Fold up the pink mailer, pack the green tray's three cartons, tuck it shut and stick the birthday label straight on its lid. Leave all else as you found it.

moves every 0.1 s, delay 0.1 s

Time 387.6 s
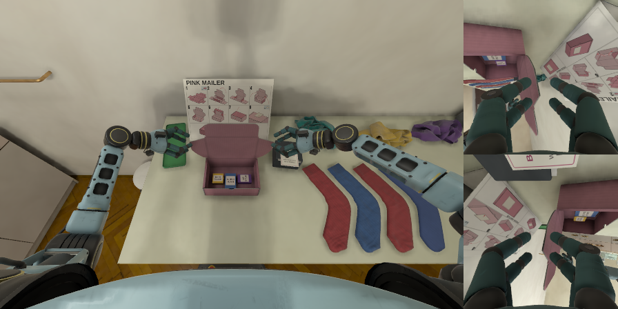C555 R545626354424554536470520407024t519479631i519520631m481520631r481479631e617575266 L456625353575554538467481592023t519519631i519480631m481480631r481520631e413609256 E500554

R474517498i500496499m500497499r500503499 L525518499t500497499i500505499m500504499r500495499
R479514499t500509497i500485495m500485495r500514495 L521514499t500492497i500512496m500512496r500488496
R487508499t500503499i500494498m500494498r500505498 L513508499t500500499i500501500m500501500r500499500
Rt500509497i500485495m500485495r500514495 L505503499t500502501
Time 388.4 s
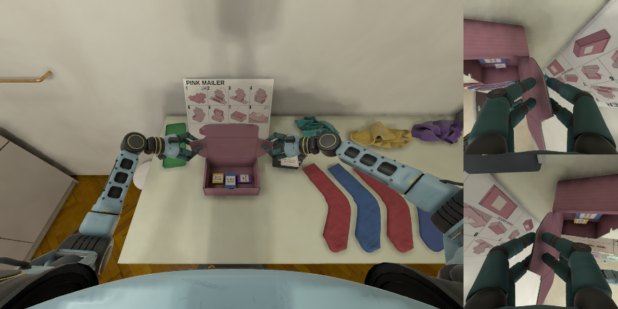C555 R537631353424554537469520407008t519487630i519511630m481511630r481487630e614578269 L465631353575554538468479592014t519515631i519485631m481485631r481515631e417611256 E500554

Rt500520489i500468481m500470481r500532482 Lt500495500i500505500m500504500r500495500
Rt500498502i500501502m500503502r500497502 Lt500495500i500505500m500504500r500495500
Rt500504499i500493497m500492497r500509497 Lt500495500m500504500
Rt500513494i500480489m500480489r500522488 Lt500499500i500500501m500505500r500495500
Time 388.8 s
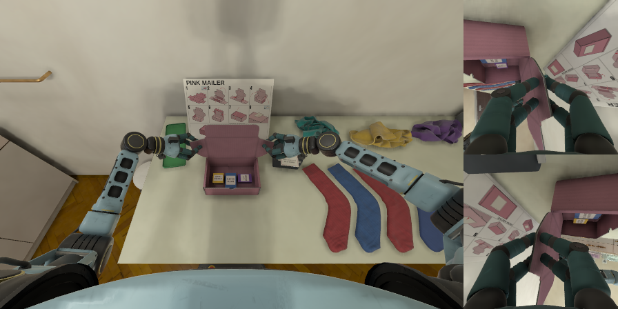C555 R537631353424554537469520407000t519490630i519506629m481507629r481490630e614578269 L465631353576554538468479593001t519509631i519491631m481490631r481509631e417610256 E500554

Rt500521487i500471479m500470479r500532478 Lt500495497i500507497m500506497r500493497
Rt500520488i500472480 Lt500486492i500521488m500520489r500480489
Lt500478487i500533478m500531479r500469479
Rm500473481 Lt500477486i500535475m500533476r500467476
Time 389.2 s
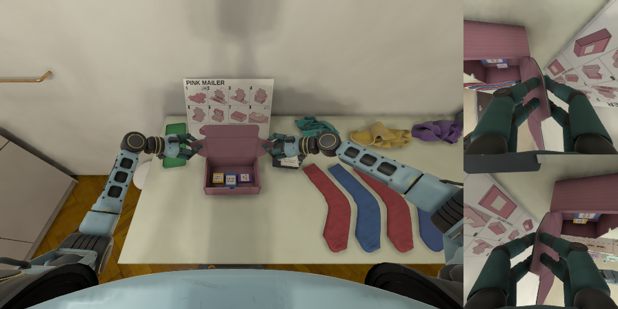C555 R536631353424554537469520407000t519491629i519505628m481504628r481491630e614578269 L465631353576554538469480593000t519507631i519492631m481492631r481507631e417610256 E500554

Li500533476m500532477
Lm500531478
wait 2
Le494497500
Le477488502
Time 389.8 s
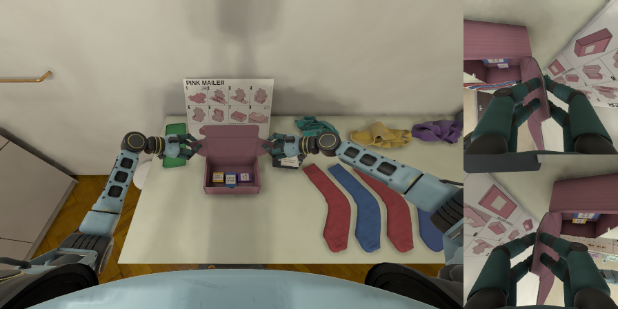C555 R536631353424554537469520407000t519491629i519505628m481505629r481492629e614578269 L465631353576554537469480593000t519506630i519493630m481493630r481506631e417610256 E500554

Le462478505
Le455470507
Le456465510
Le461463512
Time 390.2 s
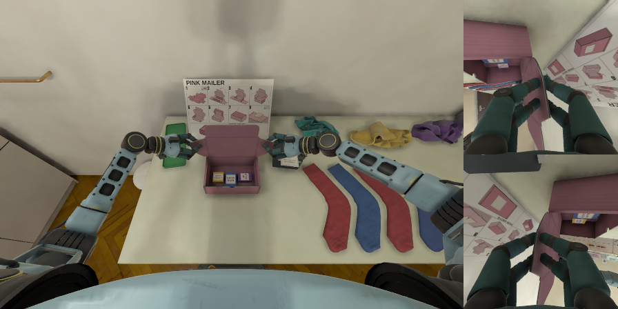C555 R537631353424554537469520407000t519491629i519505628m481505629r481492629e614578269 L465631353576554537469479593000t519506630i519493630m481494630r481507631e407605258 E500554

Le467462514
Le472462515
Le477463515
R500500497500503500500 L499500497500496500500e481468511
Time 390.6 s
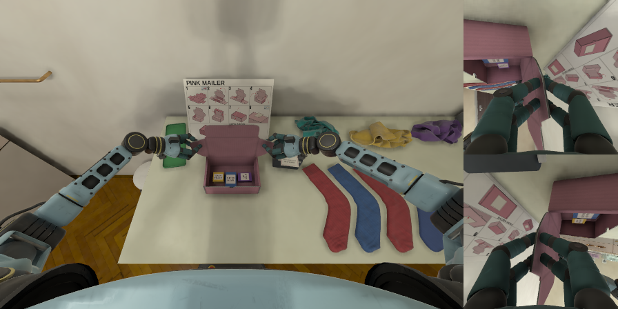C555 R537632353424554537469520407000t519491629i519505628m481505629r481492629e614578269 L465632353576554537469479593000t519506630i519493630m481494630r481506631e393589263 E500554

R499500493500511500500 L499500493500489500500e482474500
R499501489499517500500 L500500488499483500500
R498500487499519501500 L501500486500482499500
R499501487499517501500 L501500487500483499500
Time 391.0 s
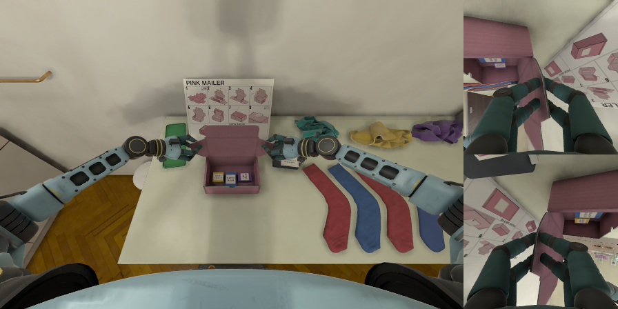C555 R536632351429554546458520412000t519491629i519504628m481505629r481492629e616575267 L465632351570554547457480588000t518506630i519493630m481493630r481506630e387581262 E500554

R496501487499516502500t500518490i500474482r500530478 L502500488500484498500
R494501486500517503500 L504500488499482497500
R493501485500519504500 L507500486499480496500
R493501486500522505500 L508500486500478495500
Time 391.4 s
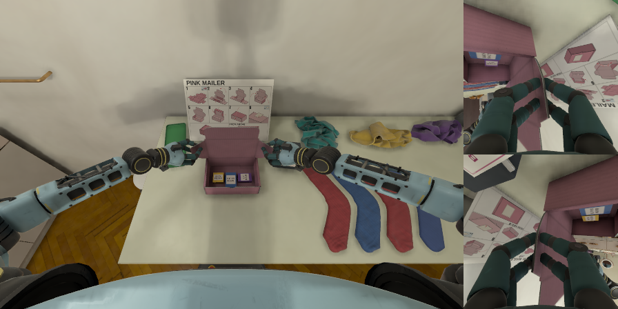C555 R535632347438553558441518421000t519492629i519505629m481504628r481492629e618578261 L466632347561553559440482578000t518506630i519493630m481493630r481506630e385583257 E500554

R493500488501524505500 L508500488501477494500
R493501489501525506500 L508501489501476494500
R492501490502525507500 L509501490501475493500
R492502491502524507500 L509502490502475493500
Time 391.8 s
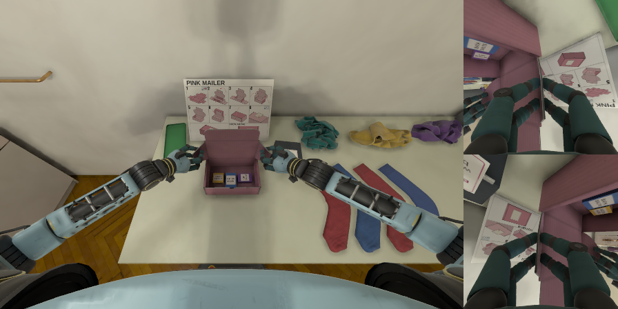C555 R533633344452549573422513439000t519492628i519505629m481504628r481492629e612593250 L469633344548549573422486561000t519506630i519493630m481494630r481506630e394598245 E500554

R491502491503524507500 L508502491502475493500
R491503492503524506500 L508503492503476494500t500479488r500468475
R490503493503524506500 L508503493503476494500
R491503493503524506500 L508503493503476494500
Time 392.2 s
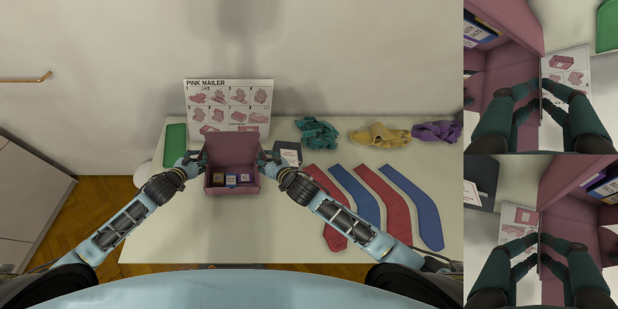C555 R530633342470544585407508463000t519492628i519505629m481505629r481492629e597608239 L471633341530544585407492537000t519506630i519493630m481493630r481506630e412612232 E500554

R490502494504524506500 L509503493503475494500e569520467
R491502495504524506500 L508502494503475495500e567513473
R490502496504524506500 L509502495504475495500i500533476m500532477r500469477e567507478
R491503496503523506500 L508502496504476495500e567501481
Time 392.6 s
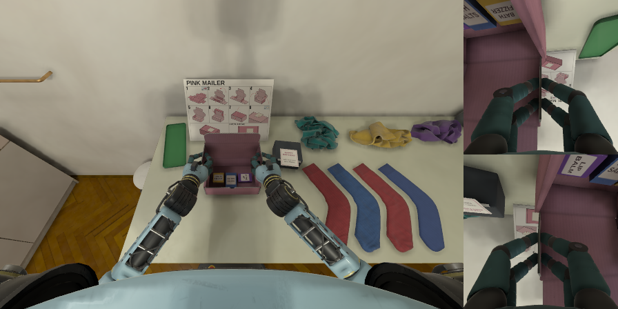C555 R528634340488540591401503486000t519492628i519505629m481505629r481492628e583615231 L474634340511540591401497514000t519506630i519493630m481493630r481505630e428616225 E500554

R491504495505522505500e450507488 L507504496505477495500e562497483
R494507492510516504500 L504507493510483496500e542494483
R497510490516509502500 L501510490515490498500
R499514487520504501500m500471479r500529480 L500514487520496499500
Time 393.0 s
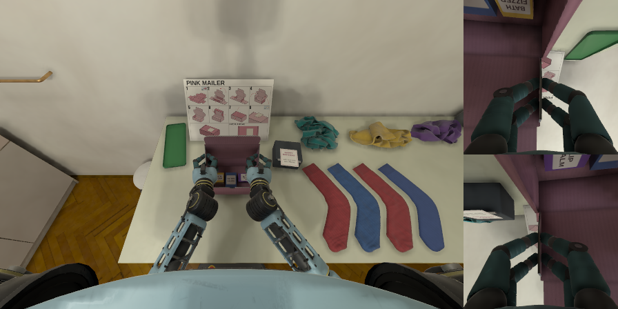C555 R525635339510532594401497512000t519492628i519505629m481506629r481493628e565618225 L476635339489532594401503487000t519506630i519493630m481492630r481505629e449616217 E500554

R499516486522501500500 L500516486522500500500
R499518487523499500500 L500518487523501500500
R499517489522499500500 L499517489522501500500
R499511492516499500500 L499511492516501499500
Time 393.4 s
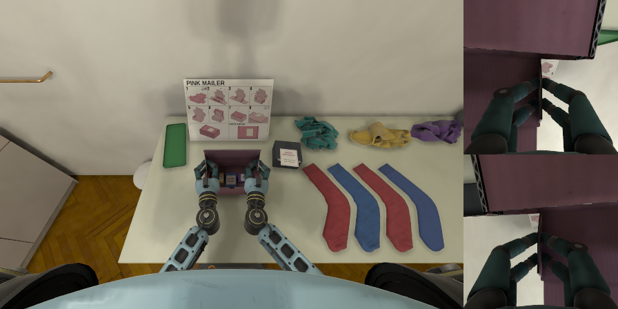C555 R525640335512507599401494512000t519492628i519505629m481505629r481493628e569617226 L477640335488508599401506487000t519506630i519493630m481493630r481505630e441617220 E500554

L499505496509500499500
Lt500480489m500533476
hold
hold
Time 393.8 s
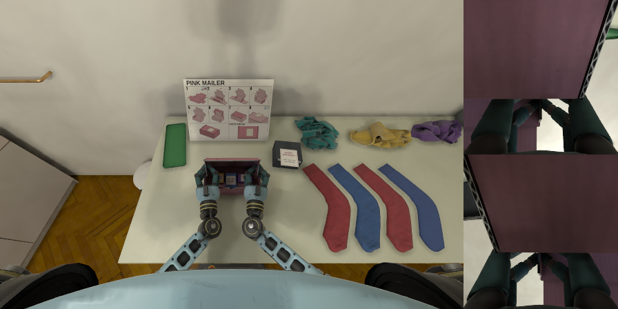C555 R525642333511497599401492511000t519492628i519505629m481505629r481493628e570618228 L476642333488497599401508488000t519506630i519493630m481493630r481505630e438617222 E500554

hold
hold
hold
R499500500 L498499499
hold
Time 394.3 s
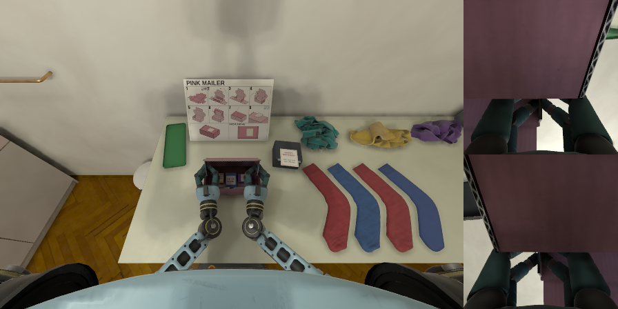C555 R525642334511497599401492511000t519492628i519505629m481505629r481493628e570618228 L476642333488497599401508488000t518506630i519493630m481493630r481505630e438617222 E500554

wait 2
L500499500
Lm500534475r500470478
Rt500516492i500474482m500472480r500528481
R500500499501499500500t500508497i500487493m500485492r500514493
R501500499501498499500t500499500i500501500m500501500r500499500
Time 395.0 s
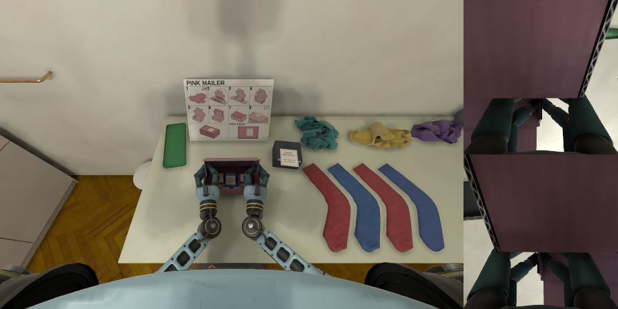C555 R525642334511497599401492511000t519492628i519505629m481506629r481493628e570618228 L476642333488497599401508488000t518506630i519493630m481493630r481505630e438617222 E500554

R502500499500496498500t500498500i500503500m500502500r500498500
R502500499500495497500t500496500i500504500m500504500r500496500
R502500499500495496500t500493500i500510500m500509500r500493500
R502500499500495496500t500491501i500510501m500511501r500491501
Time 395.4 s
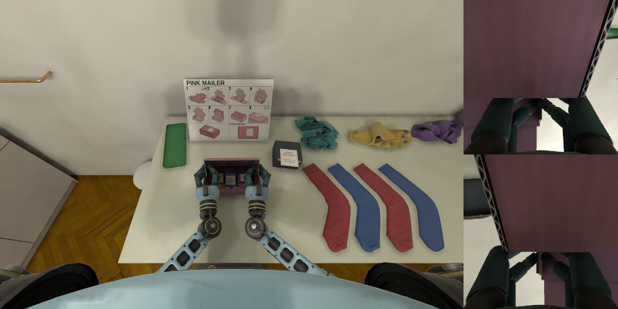C555 R526642334506497600400496506006t519487629i519509629m481510630r481488629e573617228 L476642333488497599401508488000t518506630i519493630m481493630r481505630e438617222 E500554

R502499489500496497500t500491502i500509502r500493502
R503500474500496497500t500497502m500505501
R504500461500496497500i500503501
R506499458499496497500
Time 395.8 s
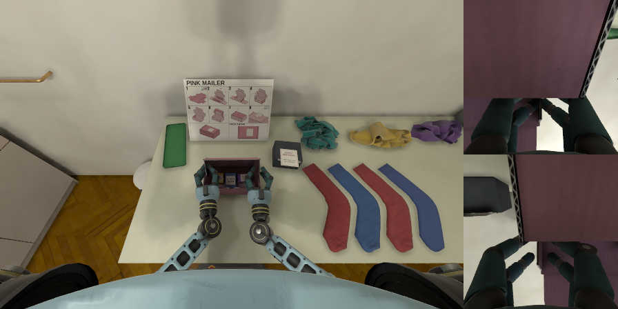C555 R526642327500497600400500500021t519480631i519518631m481518631r481481631e578615224 L476642333488497599401508488000t518506630i519493630m481493630r481505630e438617222 E500554

R514496468494498498500
R524491486487500499500
R533486501481501500500
R536482508478501501500t500501500r500501500
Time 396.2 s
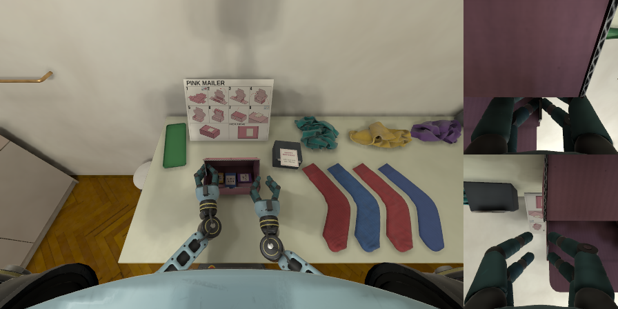C555 R533640320499510599400501499021t519481631i519519631m481519631r481481631e586610215 L476642334488497599401508488000t518506630i519493630m481493630r481505630e438617222 E500554

R533479511478501501500t500505500i500496500m500496500r500505500
R526477513478501501500e521492507
R517477515477500500500t500505500r500505500e522497525 Lt500481490i500533475m500534474r500470479
R508478517476500500500t500505500i500496500m500496500r500505500e519502538
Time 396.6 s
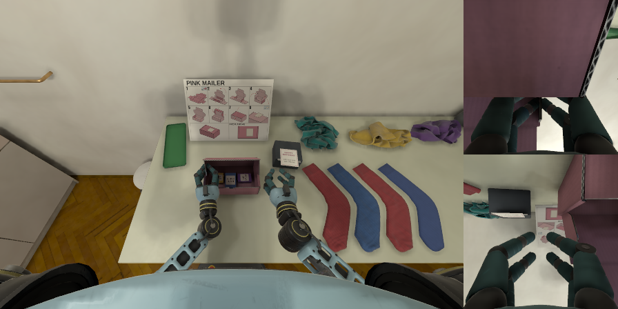C555 R543634324500532595400500500014t519485631i519516631m481516631r481485631e591607213 L476642334488497599401508488000t518506630i519493630m481493630r481505630e438617223 E500554

R503478518476499500500t500505500i500496500m500496500r500505500
R501477518476499500500t500505500i500496500m500496500r500505500
R500477518475499500500t500505500i500496500m500496500r500505500
R500476518475500500500t500505500i500496500m500496500r500505500
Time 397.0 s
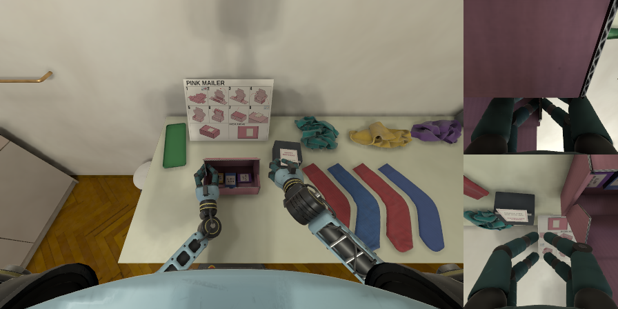C555 R545627330500557582400500500005t519491631i519512631m481512631r481490631e596608227 L476642333488497599401508488000t518506630i519493630m481493630r481505630e438617222 E500554

R498476518475500500500t500505500i500496500m500496500r500505500
R495475516476499500500i500496500m500496500
R489474513476499501500i500496500m500496500
R484473510476500500500i500497500m500497500
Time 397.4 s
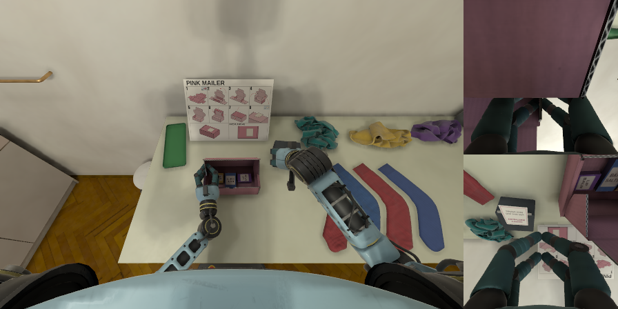C555 R544619336500580560400500499000t519495632i519509631m481508631r481494632e588611253 L476642333488498599401508488000t518506630i519493630m481493630r481505630e438617222 E500554

R477471507476500500500t500505498i500495498m500495498r500507497e464487567
R471469506476499500500e489464574
R469470505476499500500t500504498e511441577
R471472504476500499500i500495498e518427572
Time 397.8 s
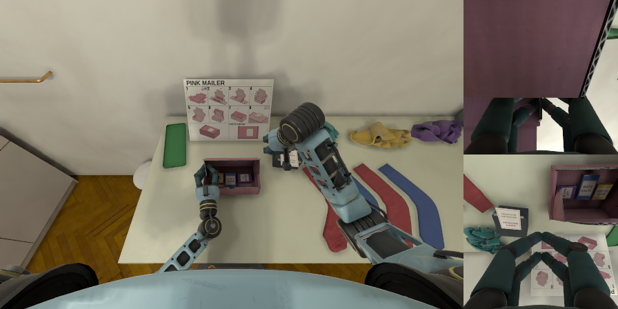C555 R536611338499592539400500498000t519496631i519508631m481508631r481495631e581607270 L476642333488497599401508488000t518506630i519493630m481493630r481505630e439617222 E500554

R470477502479501500500m500495498e504435557
R463484500483502500500i500494498e486453541
R452493498489501501500e474467531
R443502497493501501500e468473525
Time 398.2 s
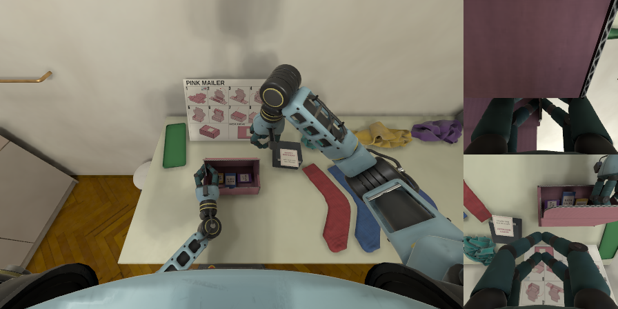C555 R522603338501599515400501499000t519496631i519508631m481508631r481495631e580582294 L476642333488497599401508488000t518506630i519493630m481493630r481505630e438617222 E500554

R437507496496500501500i500495498e466472522
R435510496497500501500m500496498r500505498e464470520 Lm500534473
R435511495e461468518
R436512495498500501500e455474512
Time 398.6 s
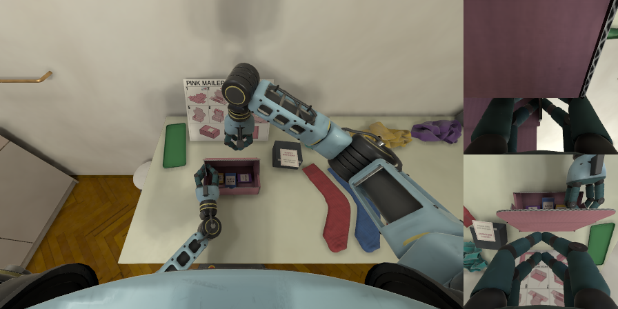C555 R501606337501599510400501499000t519496631i519508631m481508631r481495631e567572301 L476642333488497599401508488000t518506630i519493630m481493630r481505630e438617222 E500554

R449509496t500503498e461484506
R469506497i500496497
hold
Rt500502499i500496498
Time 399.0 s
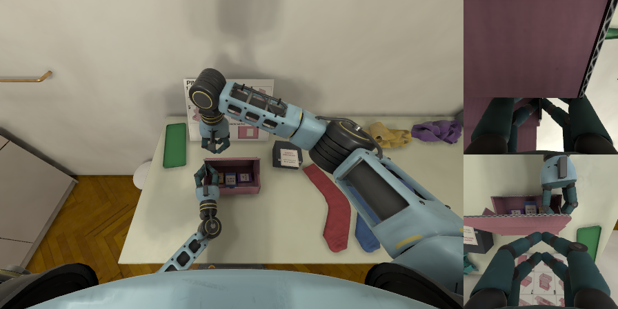C555 R488608336501600508400501499000t519495631i519508631m481508631r481495631e558568303 L476642333488497599401508488000t518506630i519493630m481493630r481505630e439617222 E500554

hold
Rm500496498
hold
Ri500496498
hold
Rm500496498
Rr500504498
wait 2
R501507489500499500500i500497499
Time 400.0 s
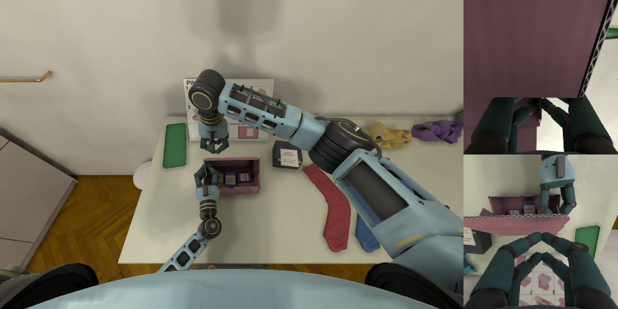C555 R488608336500600509400500499000t519495631i519508630m481508631r481495631e557568303 L476642333488497599401508488000t518506630i519493630m481493630r481505630e439617222 E500554

R501513480501497500500
R501517475504497501500
R501517476507498501500
R501514481513499501500t500505497i500491496m500491496r500509495
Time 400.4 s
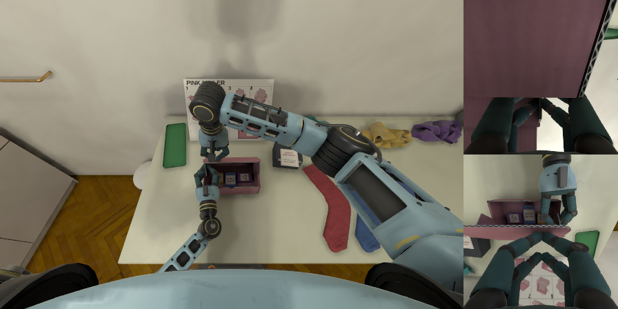C555 R488612331500599512400500496000t519495631i519508631m481508631r481495631e559571302 L476642333488497599401508488000t518506630i519493630m481493630r481505630e439617222 E500554

R501513485518500500500t500514492i500478487m500478487r500522486
R501511488522500500500t500522485i500467476m500467476r500533474
R501511489523500500500i500467476m500467476
R501511489524500501500t500522486
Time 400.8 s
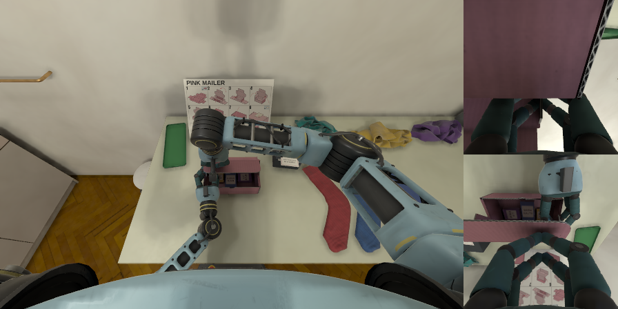C555 R488616326499595532400500496000t519497629i519507629m481507630r481497630e563574301 L476642333488496599401508488000t519506630i519493630m481493630r481505630e438617222 E500554

R501511490524500501500i500468477
R501512492523500501500
R501512493523500500500i500467477m500467477r500533475
R501513494523500500500
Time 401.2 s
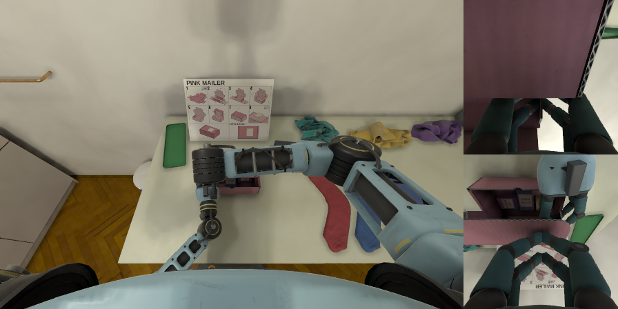C555 R488619324498582557400500496000t519497629i519507629m481507630r481497630e565576300 L476642333488496599401508488000t519506630i519493630m481493630r481505630e438617222 E500554

R501513495524500500500
R501514496524500501500e492505498
R500513497523500501500
R500510498516499500500
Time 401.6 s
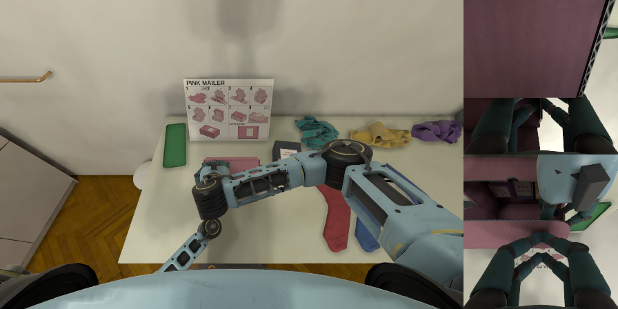C555 R488623323497561579400500496000t519497629i519507629m481507630r481497630e562579299 L476642333488497599401508488000t519506630i519494630m481493630r481505630e438617222 E500554

R500505499509500500500
hold
hold
hold
